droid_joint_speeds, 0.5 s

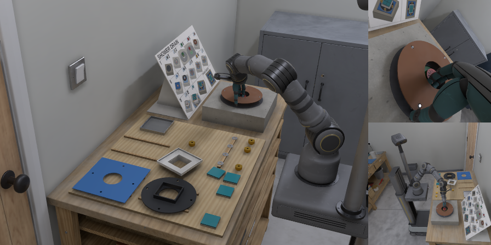R joints -25 38 -70 100 7 47 52, 418 -288 94, -5 5 -100, -2 -100 -5, 51, tips 13 6 105, 18 68 105, 4 71 105. Torso joints 507. Base. Camera 64 1361 947, 29 -81 -50, -94 -35 2

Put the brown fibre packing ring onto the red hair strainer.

[0.02, 0.03, 0.03, 0.02, 0.02, -0.05, 0.01, 0.55, 0.000, 0.000, 0.000, 0.000, 0.000, 0.000, 0.000, 0.000, 0.000, 0.000, 0.000, 0.000, 0.000]
